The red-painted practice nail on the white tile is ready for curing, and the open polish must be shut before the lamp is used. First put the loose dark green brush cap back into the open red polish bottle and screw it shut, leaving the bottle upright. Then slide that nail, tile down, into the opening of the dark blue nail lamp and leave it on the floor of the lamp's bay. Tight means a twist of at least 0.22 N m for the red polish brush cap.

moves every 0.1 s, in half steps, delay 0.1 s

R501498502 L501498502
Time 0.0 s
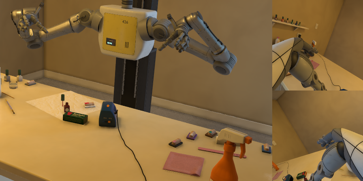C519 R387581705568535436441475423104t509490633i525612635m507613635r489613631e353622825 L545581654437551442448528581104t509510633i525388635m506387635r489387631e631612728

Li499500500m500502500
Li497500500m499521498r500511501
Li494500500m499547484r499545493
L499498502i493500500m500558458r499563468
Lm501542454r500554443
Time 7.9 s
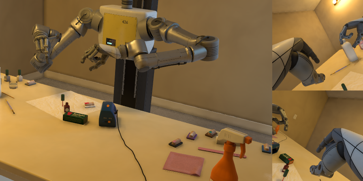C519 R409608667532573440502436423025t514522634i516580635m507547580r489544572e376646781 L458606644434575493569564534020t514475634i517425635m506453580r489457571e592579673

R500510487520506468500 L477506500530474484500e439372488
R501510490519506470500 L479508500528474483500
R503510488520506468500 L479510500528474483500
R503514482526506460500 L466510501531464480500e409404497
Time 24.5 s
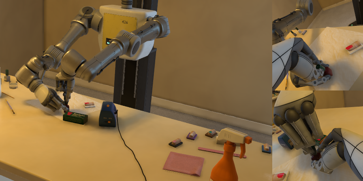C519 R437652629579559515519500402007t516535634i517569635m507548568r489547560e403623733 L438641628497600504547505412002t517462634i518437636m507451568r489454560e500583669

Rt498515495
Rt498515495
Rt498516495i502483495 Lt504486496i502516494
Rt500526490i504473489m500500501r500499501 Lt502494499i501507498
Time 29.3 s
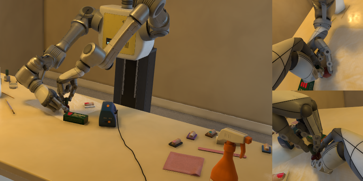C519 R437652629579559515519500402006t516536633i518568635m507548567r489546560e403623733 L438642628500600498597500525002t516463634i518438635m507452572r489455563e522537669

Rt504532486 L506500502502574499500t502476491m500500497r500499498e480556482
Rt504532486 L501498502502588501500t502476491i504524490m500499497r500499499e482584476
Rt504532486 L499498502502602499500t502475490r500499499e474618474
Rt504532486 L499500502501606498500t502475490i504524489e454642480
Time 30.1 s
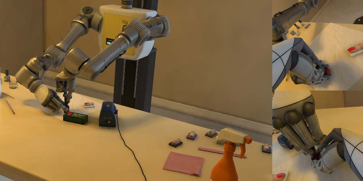C519 R437652628579559515519500402006t516536633i518568635m507548567r489546560e403623733 L439642628500600499555500416002t516463634i518438636m507451568r489454560e509570665

Rt504532486i505466484 Lt503476491
Rt504532486 L503500505t503476491
Rt504532486 Lt503476491
Rt504532486 Lt503476491
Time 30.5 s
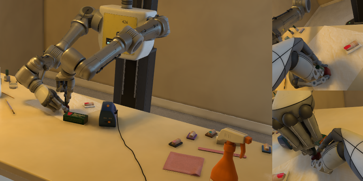C519 R438652629579559515519500402006t516536633i517568635m507548567r489546560e404623733 L439642628500600500547499412002t516463634i518438636m507451568r489454560e502579668

Rt504532486 Lt501483494i502518493
Rt504532486 Lt500495499i500505499
Rt504532486 Lt500501500i500499500
Rt504532486
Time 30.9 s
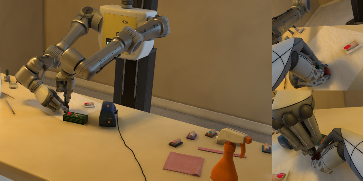C519 R437652629579559515519499402006t516536633i517568635m507548567r489546560e403623733 L439642628500600500547499412003t516464634i517437636m507451567r489454560e501579668

Rt504532486 Lt500501500i501500500
Rt504532486 Li500500499
Rt504532486 Lt500503500i500497500
Rt504532486 Lt499506499i499493499m500500502r500501504
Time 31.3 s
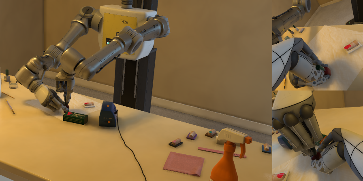C519 R437652629579559515519499402006t516536633i517568635m507548567r489546560e403623733 L438642628500600499547499412006t516465634i518436636m507451567r489454560e501579668

Rt503532486 Lt499506500i498492500m500502508r500503507
Rt503532486 Lt500503500i499496500m500501505r500503507
Rt503532486 Lt500500501i499499500m500503505r500501506
Rt503532486 Lm500500506r500500504
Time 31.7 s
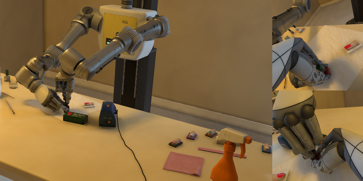C519 R438652629579559515519499402006t516536633i517568635m507548567r489546560e403623733 L438642628500600499547499412014t515471634i517428636m507453573r489457567e501579668

Rt503532486 L504498507t500499500r500500503
Rt503532486 Li500501500
Rt503532486 Lm499499502r500500501
Rt503532486 L503498505500498500500e496506505
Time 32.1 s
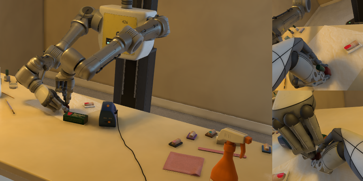C519 R438652629579559515519499402006t516536633i517568635m507548567r489546560e403623733 L438642628500600499547499412012t515470634i516429635m507453579r489457571e502579668

Rt503532486e504494493 L505500506500480500500e522474490
Rt503532486 L505500506500458500500e561448476
Rt503532486 L503496505498428499500e595440467
Rt503532486 L501494504498406501500
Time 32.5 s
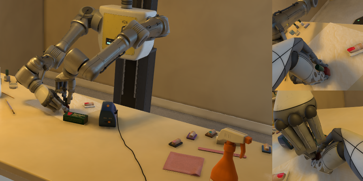C519 R438652629579559515519499402006t516536633i517568635m507548567r489546560e404623733 L439643628501600500564499423013t515470634i517429635m506453580r489456571e508572665

Rt503532486 L499492504499394504500
Rt503532486 L499494504499390504500
Rt503532486 L499496504499390504500
Rt503532486 L497496503497394503500
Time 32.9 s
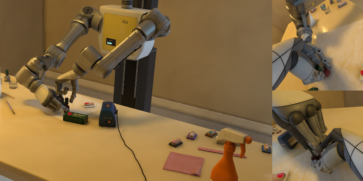C519 R438652629579559515519499402006t516536633i517568635m507548567r489546560e403623733 L439642628502600500599498488013t515470634i517429635m506453580r489456571e528556662

Rt503532486 L499496502498420501500
Rt503532486 L499496502498452501500
Rt503532486 L500498500500470500500
Rt503532486 L499500502500476500500
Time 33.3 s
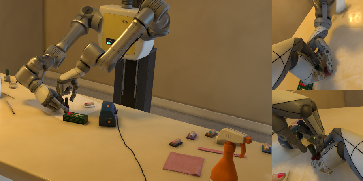C519 R438652629579559515519499402006t516536633i517568635m507548567r489546560e404623733 L439642628500600500593500537013t515470634i517429635m506453580r489456571e527542666

Rt503532486 L499498502498476499500
Rt503532486 L497496503498476501500
Rt503532486 L493494502499476502500
Rt503532486 L500498500500476500500e480486511
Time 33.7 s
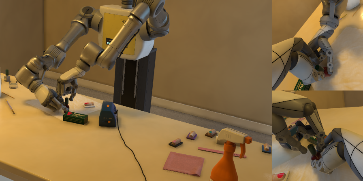C519 R438652629579559515519499402006t516536633i517568635m507548567r489546560e404623733 L438642628500600500585501552013t515470634i517429635m506453580r489456571e522536669

Rt503532486 L504500501499470498500
Rt503532486 L510506501499440498500e469490514
Rt503532486 L502500501498410499500e464502510
Rt503532486 L499500502498394499500e465526500
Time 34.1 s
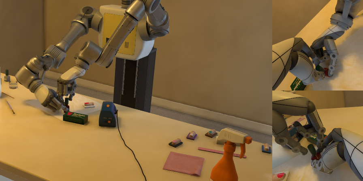C519 R438652629579559515519499402006t516536633i517568635m507548567r489546560e404623733 L438642628499600500564501577013t515470634i517429635m506453580r489456571e518532672

Rt503532486 L503502505499394498500e466550488
Rt502532486 L503502505499412498500e472560483
Rt502532486 L503500505499436498500
Rt502532486i506466484 L501500502499464498500
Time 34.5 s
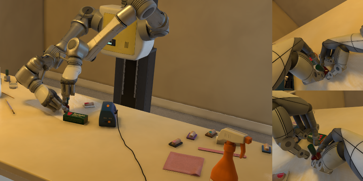C519 R438652629579559515519499402006t516536633i517568635m507548567r489546560e404623733 L439642628500600500501500600013t515470634i517429635m506453580r489456571e513539670

Rt502532486 Le485516500
Rt502532486
Rt503532486 L500498500500500500500
Rt503532486 Lt500499500i500502500
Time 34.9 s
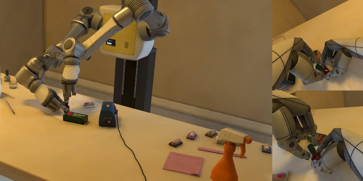C519 R438652629579559515519500402006t516536633i517568635m507548567r489546560e403623733 L439642628501600499491501600013t515470634i517429635m506453580r489456571e510542670

Rt503532486 L499496502t501496500i500505500
Rt503532486 L500496500501500502500i500505500
Rt503532486 L500496500t500496500i500505500
Rt503532486 Lt501496500i501505500
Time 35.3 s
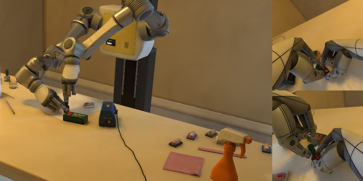C519 R437652629579559515519500402006t516536633i517568635m507548567r489546560e403623733 L439642628500600500491500600007t516466634i517434636m506453580r489456571e510542670

Rt503532486 Li501506500
Rt503532486 L499498502500504500500t501496500i500501499
Rt503532486 L499498502500522500500t500496499i500507498
Rt503532486 L501500502500546500500t501486495i502516494m500500497r500500498
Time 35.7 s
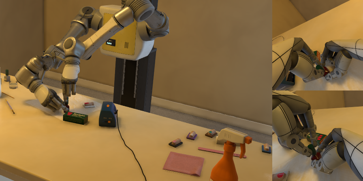C519 R437652629579559515519500402006t516536633i517568635m507548567r489546560e403623733 L438642628500600500493500600004t516464634i517435636m506453580r489456571e511542670

Rt503532486 L502498501500574500500t502478491i504525490r500500497e559502482
Rt503532486 L501500502500596500500t502476491i505526489m500500497r500500497
Rt503532486 L501500504499608502500t502476491m500500497r500500497e584522475
Rt503532486 L501498504501608502500t503476491m500500497r500500497
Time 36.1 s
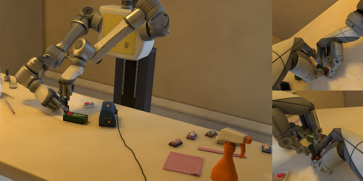C519 R437652629579559515519500402006t516536633i517568635m507548567r489546560e403623733 L439642628501600500547500588001t516462634i522438636m506453577r489456568e522542667

Rt503532486 L501500502501600502500t503476490m500500497r500500497
Rt503532486 L499502504501590502500t503475490m500500497r500499497
Rt503532486 L496498501501576504500t503475490m500500497r500499497e419452535
Rt503532486 L498496499499556502500t503476490m500500497r500499497e440482520
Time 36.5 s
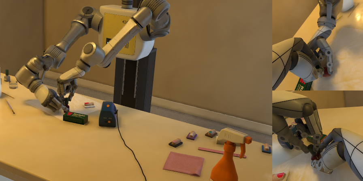C519 R437652629579559515519500402006t516536633i517568635m507548567r489546560e403623733 L438642628500600500593500538001t516463634i517438635m506452573r489456564e527539667

Rt503532486 L504498501501540498500t503476490m500500497r500499497e475510501
Rt503532486 L506500502502532499500t503476490m500500497
Rt503532486 L501498502502532501500t503476490m500500497r500499498e488528490
Rt503532486 L499498502500532500500t503476491m500499498r500499499
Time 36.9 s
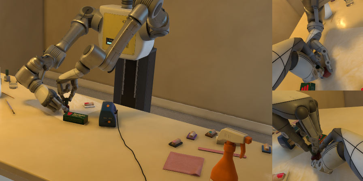C519 R437652629579559515519500402006t516536633i517568635m507548567r489546560e404623733 L438642628500600500600500509001t516462634i517438635m507452570r489455561e520537669

Rt503532486 L502498501500532500500t503476491
Rt503532486 L499498502502550501500t503476491e490552485
Rt503532486 L497498503500580500500t503476490e487594473
Rt503532486 L499498502500600500500t503475490e470628475
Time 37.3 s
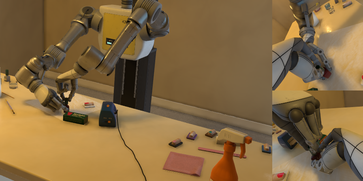C519 R437652629579559515519500402006t516536633i517568635m507548567r489546560e403623733 L438642628500600500597500477002t516463634i517438635m507451568r489454560e519543667

Rt503532486 L502500499500608500500t503476490e436644492
Rt503532486 L504500499502596499500t503476490e414646510
Rt502532486 L501500502502574499500t503476490
Rt502532486 L500500506501546498500t503476491
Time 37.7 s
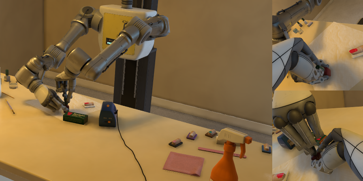C519 R437652628579559515519500402006t516536633i517568635m507548567r489546560e403623733 L439642628499600500559500420002t516462633i517438636m507451568r489454560e510567665

Rt502532486 Lt503476491
Rt502532486 Lt503476491
Rt502532486 L503500505500500500500t503476491
Rt502532486 Lt503476491
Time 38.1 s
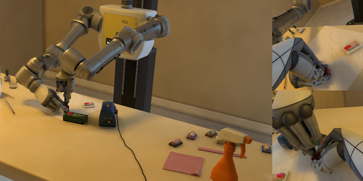C519 R437652629579559515519500402006t516536633i517568635m507548567r489546560e404623733 L438642628500600500547500412002t516462634i517438636m507451568r489454560e501579668

Rt502532486i506466483 Lt503476491
Rt502532486 Lt502477491i504524489
Rt502532486 Lt501489497i502512496
Rt502532486 Lt500501500i499500500
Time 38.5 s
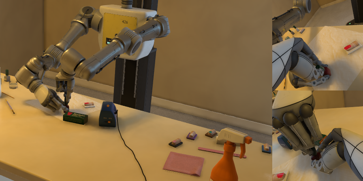C519 R437652629579559515519500402006t516536633i517568635m507548567r489546560e404623733 L438642628500600501547500412002t516462634i520438636m507451568r489454560e501581668

Rt502532486 L502498507i497499500
Rt502532486 Li499499500
Rt502532486 Lt500501500
Rt502532486 Lt500501500i499499500
